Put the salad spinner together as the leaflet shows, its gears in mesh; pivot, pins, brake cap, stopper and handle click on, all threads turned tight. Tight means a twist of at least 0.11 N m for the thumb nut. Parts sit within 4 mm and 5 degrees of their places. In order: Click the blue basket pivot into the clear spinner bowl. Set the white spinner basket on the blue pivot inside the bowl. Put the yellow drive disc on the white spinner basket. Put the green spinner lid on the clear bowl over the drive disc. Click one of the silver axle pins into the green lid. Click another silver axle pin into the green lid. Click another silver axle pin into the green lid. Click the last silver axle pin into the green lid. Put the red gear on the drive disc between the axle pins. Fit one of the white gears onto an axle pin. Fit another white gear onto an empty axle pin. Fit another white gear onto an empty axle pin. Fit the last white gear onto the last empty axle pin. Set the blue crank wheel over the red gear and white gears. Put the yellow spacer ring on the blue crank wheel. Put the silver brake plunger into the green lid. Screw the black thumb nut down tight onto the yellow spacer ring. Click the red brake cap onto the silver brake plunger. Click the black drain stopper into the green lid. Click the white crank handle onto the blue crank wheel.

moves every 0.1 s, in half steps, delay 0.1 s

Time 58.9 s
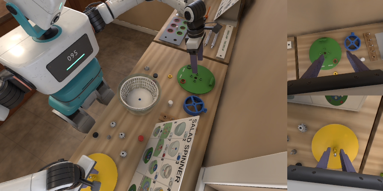C559 R442679254500600500455500411036e369603238 L568640375530594484453500412086e509584450

R500500500500500500464
hold
hold
hold
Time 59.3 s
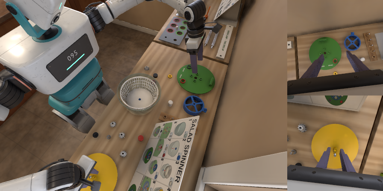C559 R442679254500600500455500411028e369603238 L568640375530594484453500412086e509584450

hold
hold
hold
hold
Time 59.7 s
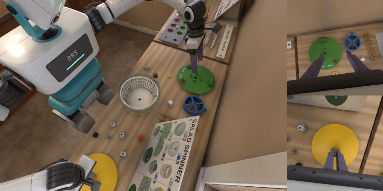C559 R442679254500600500455500411009e369603238 L568640375530594484453500412086e509584450

R500480500
R501458503
R505440509
R509428515
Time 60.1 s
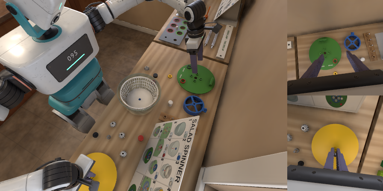C559 R442671255500600500455500411009e369601238 L568640375530594484453500412086e509584450

R513426524
R517432534e531472499
R525438547e540470499
R531442558e553474500
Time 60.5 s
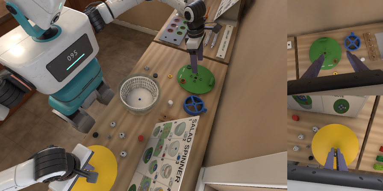C559 R445657260500600500455500411009e373597237 L568640375530594484453500412086e509584450

R537450569e566474504
R541456578e571466508
R543464583
R546472587
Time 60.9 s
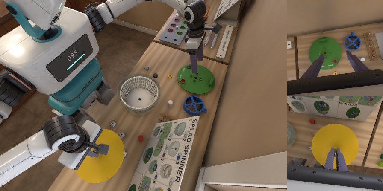C559 R455646279499600499455499411009e392589239 L568640375530594484453500412086e509584450

R547480590
R547484590
R545488589
R547490590e579478545
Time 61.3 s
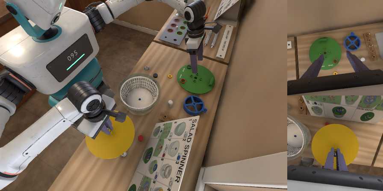C559 R465642299499600499455499411009e412584247 L568640375530594484453500412086e509584450

R547494590e577478553
R547494590e575482558
R547494590e570486563
R547494590e566490567
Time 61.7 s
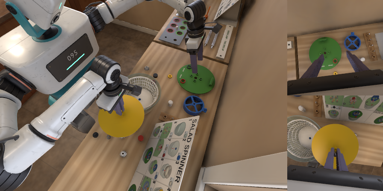C559 R476641319499600500455499411009e430580261 L568640375530594484453500412086e509584450

R547496590e562492572
R547496590e556492576
R545500584
R541504578
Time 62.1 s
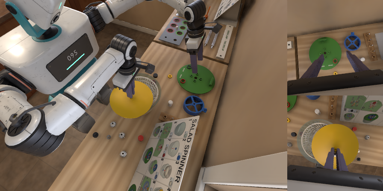C559 R486641339499600500455499411009e443578278 L568640375530594484453500412086e509584450

R535512564
R526518549
R516520527
R507520510
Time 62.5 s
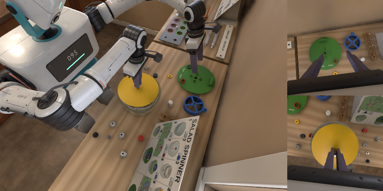C559 R492644350499600500455499411009e449580289 L568640375530594484453500412086e509584450

R501512503
R498504499
hold
hold
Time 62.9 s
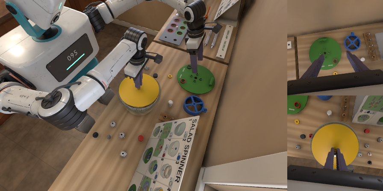C559 R492646350500600500455500411009e449581289 L568640375530594484453500412086e509584450

R500506500
R499516502
R499520502
R502520501
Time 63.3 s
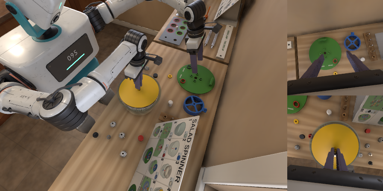C559 R492649351500600500455500411009e449583289 L568640375530594484453500412086e509584450

R500520500
R500516500
R500508500
hold
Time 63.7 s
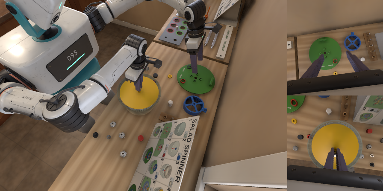C559 R492653351500600500455500411009e450584289 L568640375530594484453500412086e509584450

hold
R500502500500502500516
hold
hold
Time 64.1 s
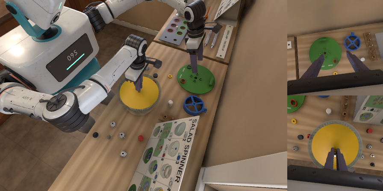C559 R492653351500600500454500411009e450584289 L568640375530594484453500412086e509584450

hold
R500500500
hold
R500488500 L506506501
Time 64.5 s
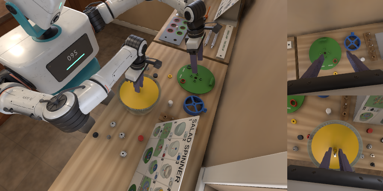C559 R492653351500600500454500411025e450585289 L568640375530594484453500412086e509584450

R500468500 L521516503
R500452500 L538528504
R498446499 L553538504
R492452488 L563548507
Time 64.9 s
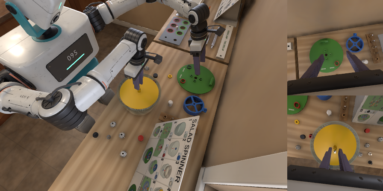C559 R492643351500600500454500411025e449580289 L576646376530594484453500412086e511586447

R480466471 L569554507e516516465
R466478449 L574554507
R451486429 L574554507
R441490416e446490416 L568558509501498498500
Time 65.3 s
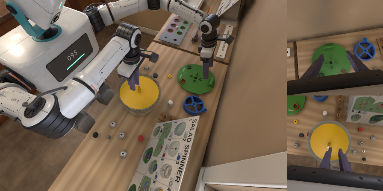C559 R485638340500600500454500411025e443578278 L592658377529594484453500412086e515591437

R439494413 L562556508
R437496412 L550550505
R437496412 L538546504
R437496412 L523538502
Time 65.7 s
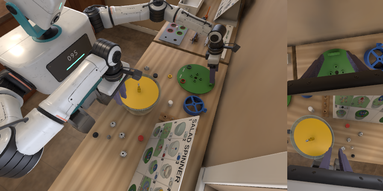C559 R471636320501600500454501411025e427578259 L603670379530594485454500411086e517599425

R437496412 L512528499
R437498412e410510442 L504516500
R438498410 L502506501
R439498413
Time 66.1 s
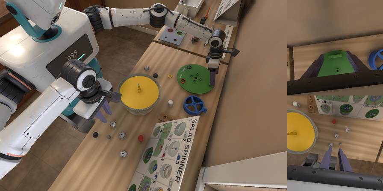C559 R457636301501600500454501411025e407581245 L604674379530594485454500411086e517602423

R441502416
R449508424
R456512438
R469516457
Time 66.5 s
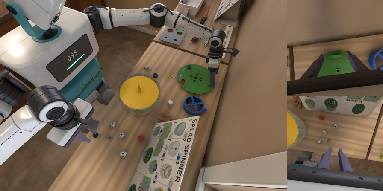C559 R446637285500600501454501411025e391586240 L604674379530594485454500411086e517602423

R483520475
R491516485
hold
hold
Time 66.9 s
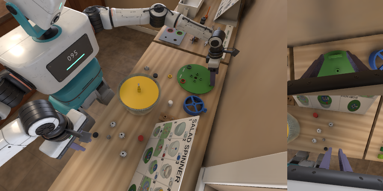C559 R443640280500600500454500411025e383590238 L604674379530594485454500411086e517602423

hold
L500514500
L499526502
L499532502
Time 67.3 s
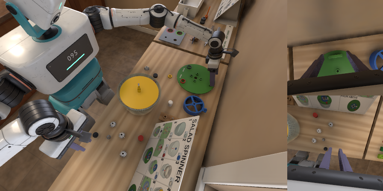C559 R443640280500600500454500411025e383590238 L604677379530594485454500411086e517603423

L500532500
L499526497
L498518499
L499510502
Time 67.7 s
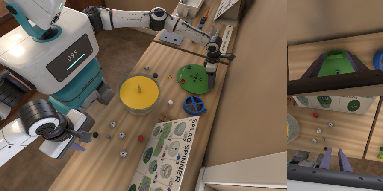C559 R443640280500600500454500411025e383590238 L604682379530594485454500411086e517606422

hold
hold
L500498500500500500460
L500498500500500500460
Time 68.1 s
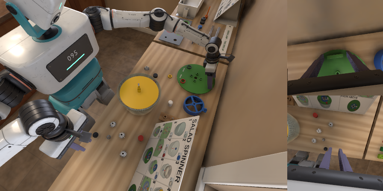C559 R443640280500600500454500411025e383590238 L604683379530594485454500411086e517607423

L500500500500500500460
hold
L500500500500500500460
L501500498500500500460
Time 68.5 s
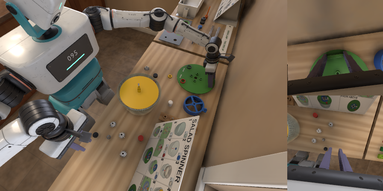C559 R443640280500600500454500411025e383590238 L604683379530594485454500411059e517607423

L500500500500500500490
L500500500500500500490
L500500500500500500490
hold
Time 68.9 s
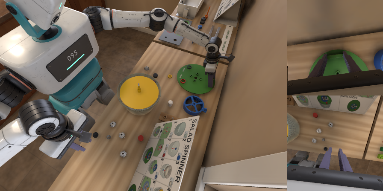C559 R443640280500600500454500411025e383590238 L604683379530594485454500411059e517607423

hold
hold
hold
L500482500
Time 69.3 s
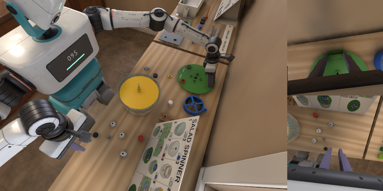C559 R443640280500600500454500411025e383590238 L604683379530594485454500411059e517607423

L498458499e499472511
L495432498e499460513
L489414495e496454514
L480406491e496452518
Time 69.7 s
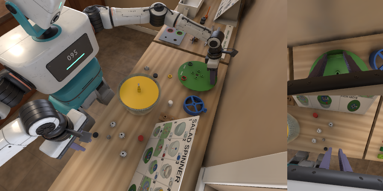C559 R443640280500600500454500411025e383590238 L603670378531594484454500411059e517599426

L470406489e491448524
L461412484
L455422482
L445430475
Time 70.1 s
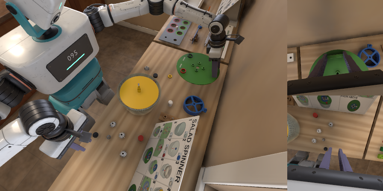C559 R443640280500600500454500411025e383590238 L595650375531594485454501411059e515589432

L434434470
L426442469
L422450464
L418460463e488470512
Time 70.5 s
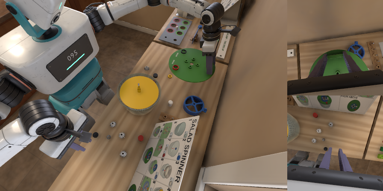C559 R443640280500600500454500411025e383590238 L580637368531594484454501411059e512582438

L413468460e488470508
L408474460e492478503
R500500500 L408478460e495480498
L409482459e495478491
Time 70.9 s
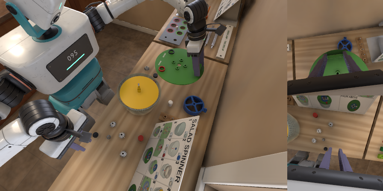C559 R443640280500600500454500411025e383590238 L562632361532594484454501411059e510578439

L409484459e496478485
L407486458e496478480
L407488458e496476474
L407492458e496476470
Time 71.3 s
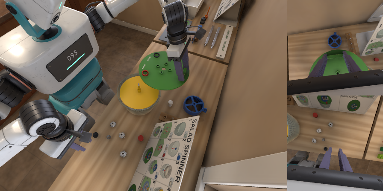C559 R443640280500600500454500411025e383590238 L539628350531594484454501411059e509571435

L409494459e496476465
L412504462e498480462
L421512466e498484462
L440524473e500492467
